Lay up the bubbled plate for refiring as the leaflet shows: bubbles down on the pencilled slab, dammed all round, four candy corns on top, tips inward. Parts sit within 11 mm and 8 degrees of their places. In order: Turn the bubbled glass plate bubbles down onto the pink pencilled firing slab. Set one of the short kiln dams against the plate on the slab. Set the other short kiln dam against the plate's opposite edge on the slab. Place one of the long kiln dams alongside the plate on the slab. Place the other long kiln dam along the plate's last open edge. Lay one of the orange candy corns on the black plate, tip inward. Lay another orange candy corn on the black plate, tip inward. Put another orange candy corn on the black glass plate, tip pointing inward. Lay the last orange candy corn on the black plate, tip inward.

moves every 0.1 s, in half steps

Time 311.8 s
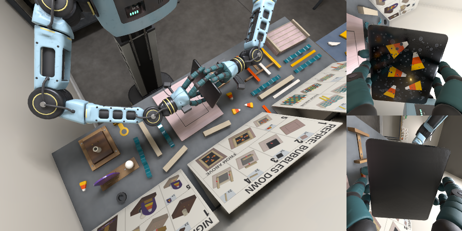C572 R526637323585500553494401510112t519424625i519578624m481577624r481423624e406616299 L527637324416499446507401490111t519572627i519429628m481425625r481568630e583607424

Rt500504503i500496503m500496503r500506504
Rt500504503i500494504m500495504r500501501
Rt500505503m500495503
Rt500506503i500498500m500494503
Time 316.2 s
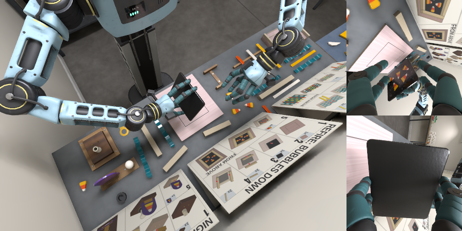C572 R509651316578538550525408531112t519430628i519573627m481569629r481426626e396600296 L551639316444575464497455411053t519531631i519462631m481463631r481540631e584576409

R476516492491498513500 L520500465552462465500t500495500i500512500m500512500r500488500
R481512494493498513500 L519500463549460464500t500496500i500505500m500505500r500489500
R487506497 L519500463545458461500t500497500i500505500m500505500r500495500
L518500464544458462500i500503499m500503499e442470408
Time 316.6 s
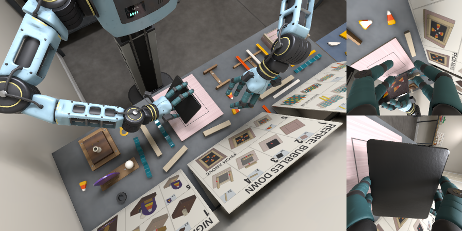C572 R506654315574546549531412535112t519430628i519573627m481569629r481426626e396597295 L555640310466591478512481403038t519526631i519471631m481472631r481528631e577566395

L517500467537460463500t500495499i500509498m500509498r500494498e446488415
L514502470534462465500t500499500i500502500m500501500r500498500e446500420
R499498503 L511502474527466468500t500501500e448504430
L509502478521470471500e453508439
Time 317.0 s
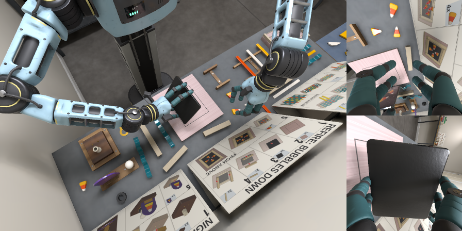C572 R506654315574547549532412535112t519430628i519573627m481569629r481426626e396597295 L558640305488599492530496405032t519524631i519476631m481476631r481525631e568564383

L505502484515478477500e464512456
L503502489511484483500i500499500e473516464
L503502496508490489500
hold
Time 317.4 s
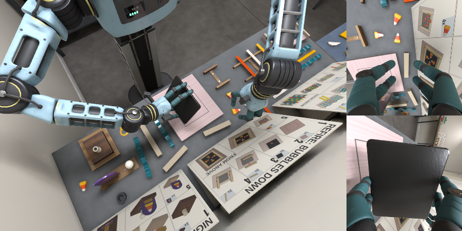C572 R505654315574547549532412535112t519430628i519573627m481569629r481426626e396597295 L560641302499600499540500408035t519526631i519475631m481475631r481526631e564566377

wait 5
R499496503
L500500504
hold
Rt500518506i500477507m500479506
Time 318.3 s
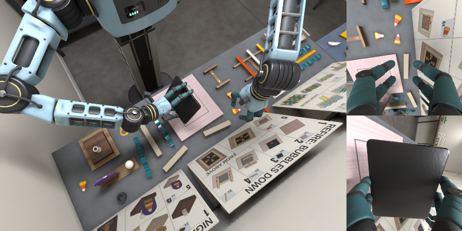C572 R506654315574547549532412535112t519430628i519573627m481569629r481426626e395597295 L560641302500600500541500409035t519526631i519474631m481475631r481526631e563566376

hold
hold
R503500505497500504500
R506506508494500510500
R513512512487500518500
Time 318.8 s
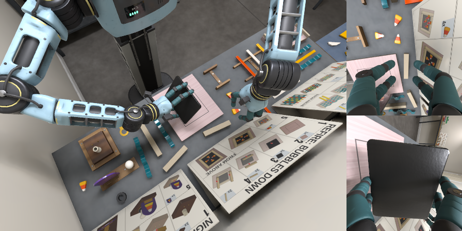C572 R506655315572550548535414537112t519430629i519573627m481569629r481426626e396596295 L560641302500600500541500409035t519526631i519474631m481475631r481526631e563566376

R516518514484502526500e556442478
R519524515479502533500e579422475 L500498504e499504498
R520530517474500538500
R519532515472500541500
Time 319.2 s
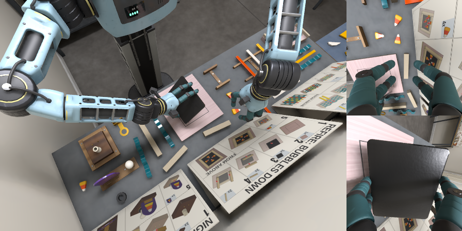C572 R509660318562566542549426546112t519430629i519573627m481569629r481426626e407586291 L560641302500600500541500409035t519526631i519474631m481475631r481526631e563566376

R518532513470500542500
R517532511470500542500
R517532511470500542500
R514532511471500544500
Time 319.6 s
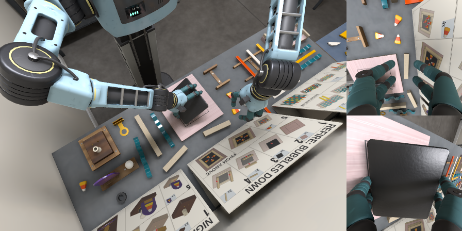C572 R512666319547582532562444555112t519431629i519573627m481569629r481426626e429569293 L560641302500600500541500409035t519526631i519474631m481475631r481526631e563566377

R513530509470502542500
R512528510470502542500
R511526508471500540500
R509524509474500538500
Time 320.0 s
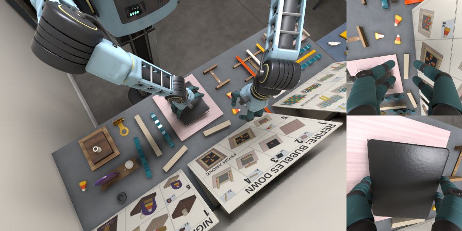C572 R514672320523596516574472562112t519431629i519573627m481570629r481427627e451559305 L560641302500600500541500409035t519526631i519474631m481475631r481526631e563566377

R506524508475500535500e582504559
R504522507478500531500
R503520505481500525500
R500514504486500521500
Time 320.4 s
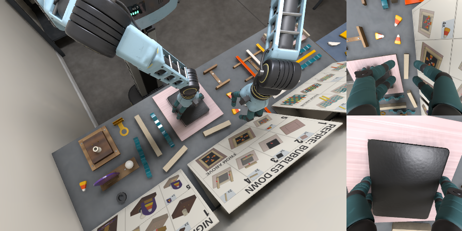C572 R514676320506600504577493564112t519431629i519573627m481570629r481427627e463560314 L560641302500600500541500409035t519526631i519474631m481475631r481526631e563566377

R499510503489500514500i500476508r500521507
R497506504494500510500e512514505
R498502501496500505500
hold
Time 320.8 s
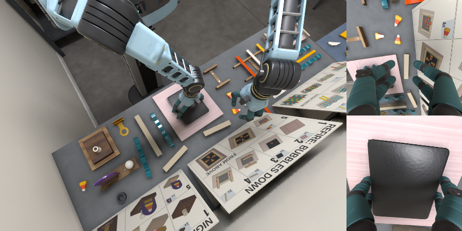C572 R514677321500600500577500564112t519431629i519574627m481570629r481427627e467562317 L560641302500600500541500409035t519526631i519474631m481475631r481526631e563566377

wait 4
R496500500
hold
hold
hold
Rt500508503i500488505m500489504r500510504e495508489
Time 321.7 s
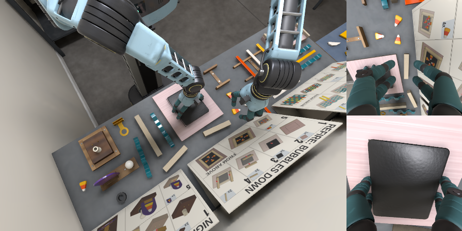C572 R514677321500600500577500564112t519431629i519574627m481570629r481427627e467562317 L560641302500600500541500409035t519526631i519474631m481475631r481526631e563566377

Rt500499500i500499500m500499500r500499500
Rt500498499i500502499m500502499r500498499
Rt500496497i500504497m500504497r500495497
R497500499t500488492i500511493m500512492r500488493
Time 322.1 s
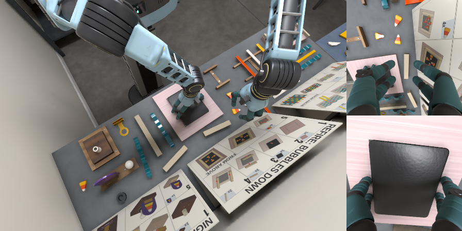C572 R514677320500600500577500564112t519428627i519577625m481573627r481424625e467562316 L560641302500600500541500409035t519526631i519474631m481475631r481526631e563566377

Rt500480487i500514491m500517489r500487492
Rt500485491i500510494m500513492r500491494
Rt500493496i500504497
hold
Rt500501500r500499499
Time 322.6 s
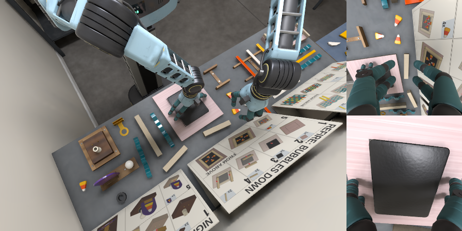C572 R514677320500600500577500564112t519411617i519587618m481588618r481413618e466562316 L560641302500600500541500409035t519526631i519474631m481475631r481526631e563566377

Re495508489
hold
hold
Rt500498499
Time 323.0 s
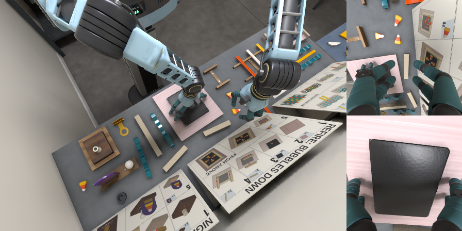C572 R514677320500600500577500564112t519415619i519587618m481588618r481413618e466563315 L560641302500600500541500409035t519526631i519474631m481475631r481526631e563566377

hold
hold
hold
R496476502t500506504i500493504m500494504r500507504 L483516493
R497452499500496500500t500512508i500487508m500488508r500513508e477476489 L469534484
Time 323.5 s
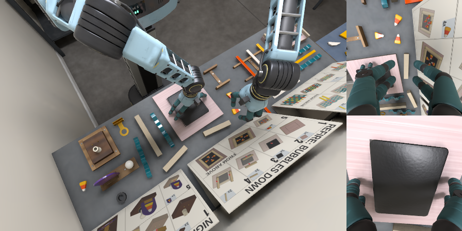C572 R514676320500600500577500564112t519415620i519584620m481585620r481416620e466562315 L559642302500600500541500409035t519526631i519474631m481475631r481526631e563566376

R490422485500482500500t500512507i500488508m500488507r500512508 L451556471
R480406465500464500500t500509505i500489507m500491506r500511507 L440570466
R468414442500440500500t500514507i500487507m500488507r500512507e417478448 L436574463
R462434425500422500500i500487505m500487506r500513505e402512427 L441568467
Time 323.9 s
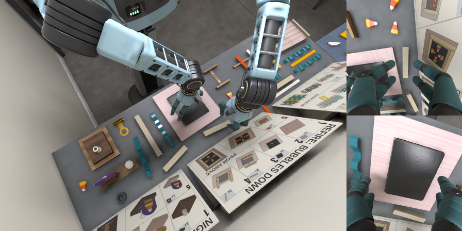C572 R511663315501600500562500579112t519431629i519570629m481572628r481431629e457555310 L551653296500600501541501409035t519526631i519474631m481475631r481526631e558573370

R458458414501410502500t500511504i500488503m500486504r500512503e394546415 L452554473
R455474406499406503500t500512501i500490501m500488502r500510501e397560422 L465540480
R453482403498404501500t500512500i500487501m500486501r500512500e404566435 L478524489
R453484403498402501500t500511500i500488500m500488500r500512500e417556452
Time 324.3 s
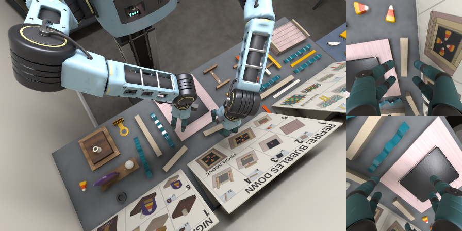C572 R505658300501600500514499599093t519446631i519555631m481556631r481445631e440562298 L545659293500600500541500409035t519526631i519474631m481475631r481526631e552579365

R454484405498402501500t500511500i500488500m500488500r500512500
R455484406498404501500t500511500i500489500m500489500r500512500
R457486412498408501500t500511500i500488500m500488500r500512500
R460486417498414501500t500511500i500488500m500488500r500512500
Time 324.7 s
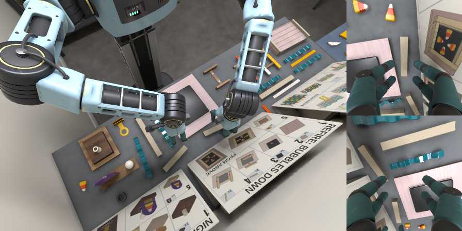C572 R498655285500600500462500593066t519460631i519542631m481542631r481459631e429568294 L545660293500600500541500409035t519526631i519474631m481475631r481526631e552579365

R464488429498424501500t500511500i500488500m500489500r500512500
R470488441498436501500t500512500i500488500m500488500r500512500
R477490455498450501500t500505500i500489500m500488500r500511500
R484492468498464501500t500506500i500495500m500495500r500505500
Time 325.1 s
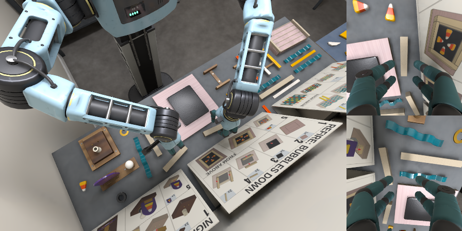C572 R493654275500600500433500574041t519471632i519528631m481529631r481472631e424570292 L545660293500600500541500409035t519526631i519474631m481475631r481526631e552579365

R490496480500478500500i500496500m500495500r500504500
Rt500506499i500494499m500494499r500506499
Rt500502500i500499500m500499500r500501500
Ri500499500m500499500
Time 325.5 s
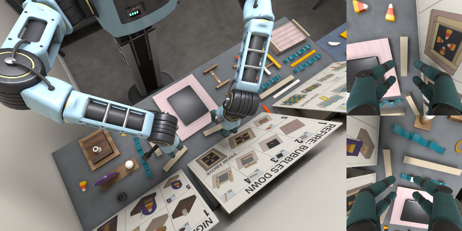C572 R492654273500600501428500569033t519475631i519525631m481526631r481475631e423571292 L545660293500600500541500409035t519526631i519474631m481475631r481526631e552579365

Rt500499500i500501500r500499500
hold
hold
hold
R503498505
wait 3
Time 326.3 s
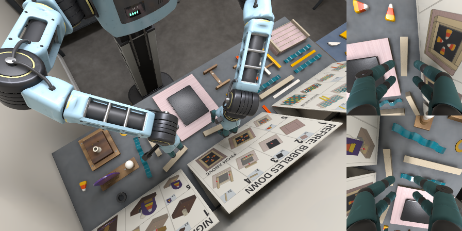C572 R492654273500600500428500569034t519475631i519526631m481525631r481475631e423571292 L545660293500600500541500409035t519526631i519474631m481475631r481526631e552579365

hold
L502516504
L505534504
L505554504
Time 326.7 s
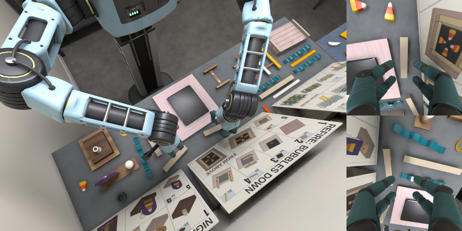C572 R492654273500600500428500569034t519475631i519526631m481525631r481475631e423571292 L546663293500600500541500409035t519526631i519474631m481475631r481526631e552580365

L505566504498498501500
L504568503
L503562505e493556495
L502550504e489544497
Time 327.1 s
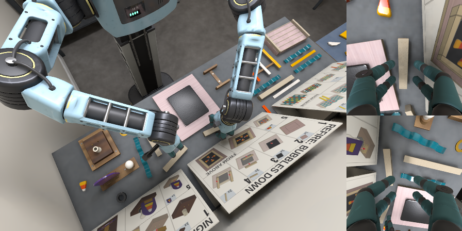C572 R492654273500600500428500569034t519475631i519526631m481525631r481475631e423571292 L546673293499600500542500409035t519526631i519474631m481475631r481526631e551587364

L500538504e489534497
Le491522496
hold
L499502503
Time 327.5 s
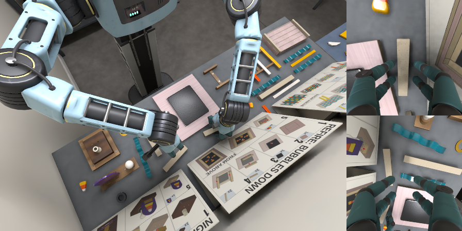C572 R492654273500600500428500569034t519475631i519526631m481525631r481475631e423571292 L546677293500600500542500409035t519526631i519474631m481475631r481526631e550591363

hold
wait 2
Lt500495500i500505500m500505500r500495500
hold
Lt500495500i500505500m500505500r500495500
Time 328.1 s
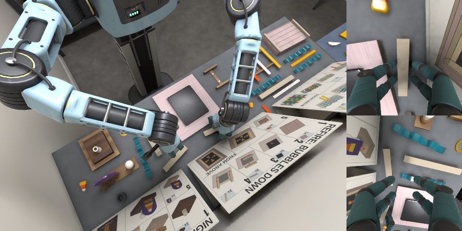C572 R492654273500600500428500569034t519475631i519526631m481525631r481475631e423571292 L546677293500600500542500409027t519522631i519478631m481478631r481522631e550591363

Lt500495500i500505500m500505500r500494500
Lt500495500i500505500m500505500r500495500
Lt500495500i500505500m500505500r500494500
Lt500498500i500503500m500503500r500494500
Lt500497499i500505498m500505498r500495498
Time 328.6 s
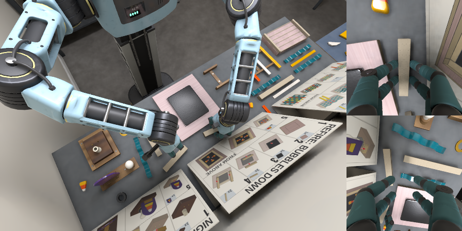C572 R492654273500600500428500569034t519475631i519526631m481525631r481475631e423571292 L546677293500600500542500409017t519516631i519483631m481482631r481516631e550591363

Lt500492496i500514494m500514494r500487494
Lt500486494i500522490m500522490r500479490
L500490504t500486494i500523490m500523490r500478490
L498476505r500478490
L487458509500498500500
L466446517500492500500
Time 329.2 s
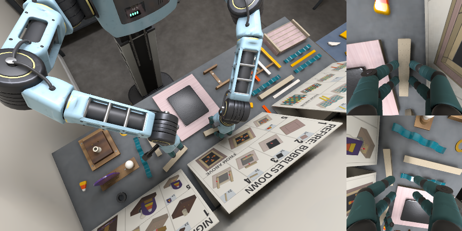C572 R492654273500600500428500569034t519475631i519526631m481525631r481475631e423571292 L546675293500600500542500409016t519516630i519483631m481483631r481516631e551589364

L444444526500488500500
L430450534500484500500
L423462535500484500500
L428474535500484500500
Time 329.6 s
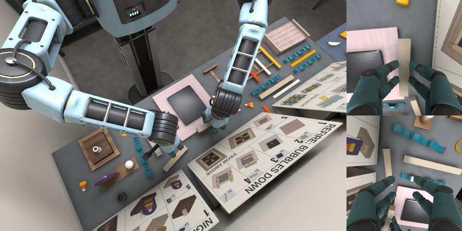C572 R492654273500600500428500569034t519475631i519526631m481525631r481475631e423571292 L536667297500600499549499413016t519516630i519483631m481483631r481516631e553580365

L439482529503486501500
L452488525501490502500
L468492516501494502500
L481494512
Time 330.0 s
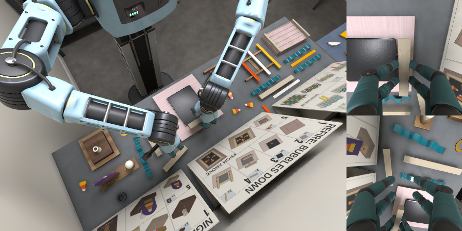C572 R492654273500600500428500569034t519475631i519526631m481525631r481475631e423571292 L527665300500600499554499416016t519516630i519483631m481483631r481516631e552576365

hold
hold
L499498503
hold
L501500502
